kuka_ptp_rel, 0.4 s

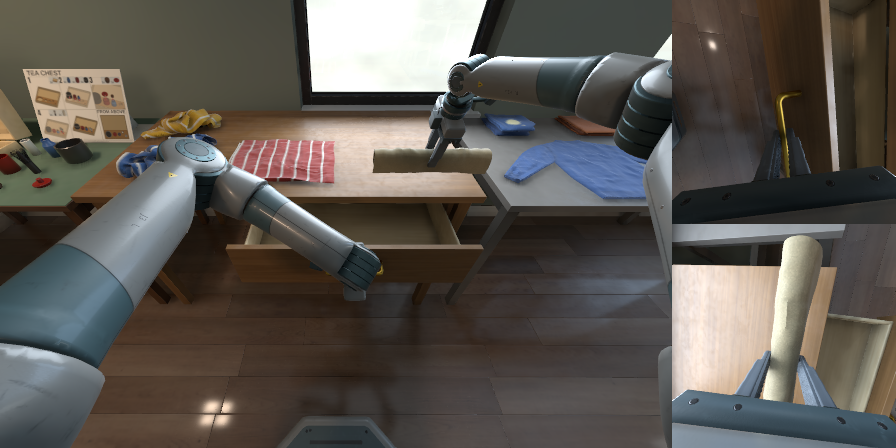R joints 106 29 -117 62 -78 64 -59, 844 -297 915, 31 0 -95, -95 0 -31, 47. L joints 88 5 -119 114 46 -80 32, 547 -44 709, 51 -1 -86, 86 0 51, 12. Torso joints 602. Base. Head 0 45. Camera 140 -2 1329, 70 0 -71, 0 -100 0

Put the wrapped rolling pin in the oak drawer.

R: GRIP(37.4)
L: PTP_REL {A1 -0.14, A2 -0.07, A3 -0.04, A4 0.87, A5 -0.23, A6 -0.68, A7 0.74}
L: GRIP(0.0)
